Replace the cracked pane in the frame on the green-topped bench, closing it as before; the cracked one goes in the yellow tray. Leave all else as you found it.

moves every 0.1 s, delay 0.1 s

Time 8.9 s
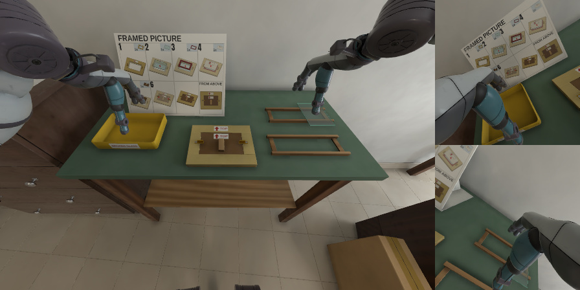C550 R579568362501600500495500600119t521486652i530630654m506630655e652476254 L434569341500600500505500400119t522514652i530370654m506370654e345563261

hold
B495500499
B483500497
B467500495
B454500493
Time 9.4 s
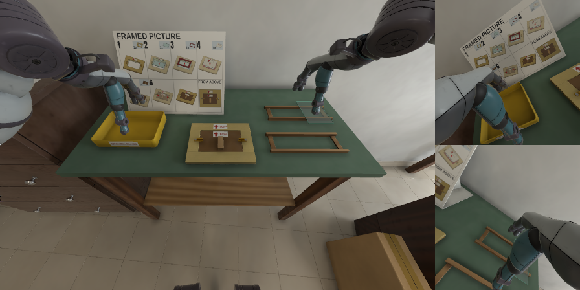C551 R579569362501600499495501600119t521486652i530630654m506630655e652475254 L434570341500600499505499400119t522514652i530370654m506370654e345562261

B447500492
B448500492
B455500493
B468500494
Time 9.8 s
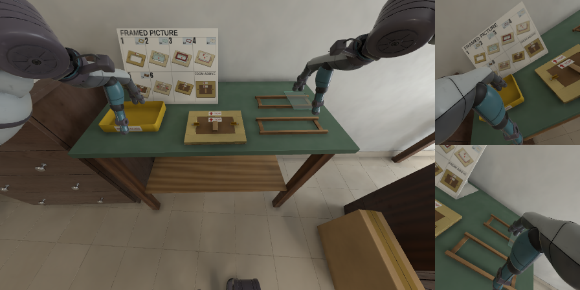C550 R578567363501600501495499600119t521486652i530630654m506630655e652476258 L434569341500600500505500400119t522514652i530370654m506370654e345563264

B484500497
hold
hold
hold
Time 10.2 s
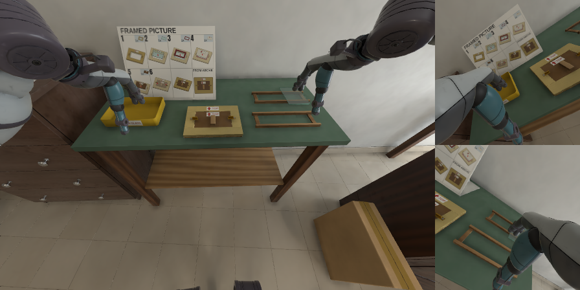C550 R579568363501600501495499600119t521486652i530630654m506630655e652476254 L434569341500600500505500400119t522514652i530370654m506370654e345563261

hold
hold
hold
hold
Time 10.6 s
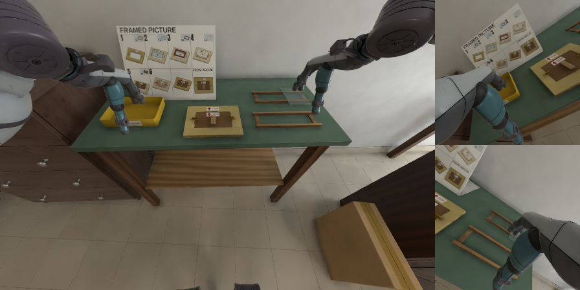C550 R579568363501600500495500600119t521486652i530630654m506630655e652476254 L434569341500600500505500400119t522514652i530370654m506370654e345563261

hold
hold
hold
Li499500500m500503500
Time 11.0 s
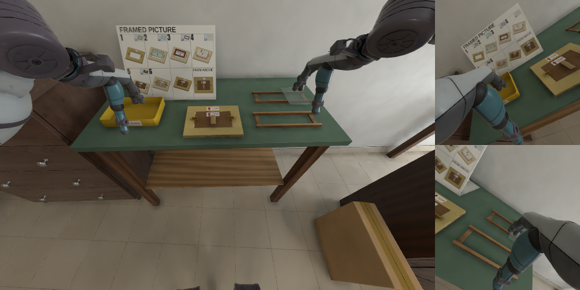C551 R579568362501600500495500600119t521486652i530630654m506630655e652476254 L434569341500600500505500400119t522514652i530370654m506370654e345563261

Li497500500m500524497
Li494500500m501558479
Li493500499m502567450
Lm502547445
